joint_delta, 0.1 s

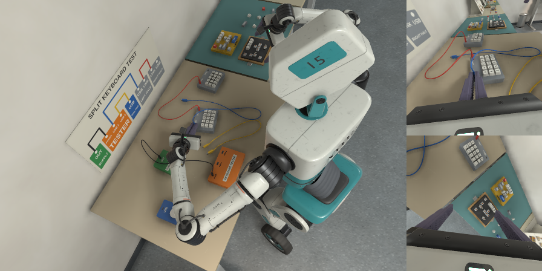R joints 84 55 -59 117 -103 103 -8, 487 -261 980, 41 -2 -91, 81 -45 37, 128. L joints 30 74 -43 113 -73 34 -42, 494 204 846, 48 -70 -53, -83 -56 0, 6. Torso joints 272. Base. Camera -163 544 2017, 43 -25 -87, -69 -71 -14

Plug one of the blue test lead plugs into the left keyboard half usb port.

R501497499496499500498500 L503489488489486517510494 B500500500
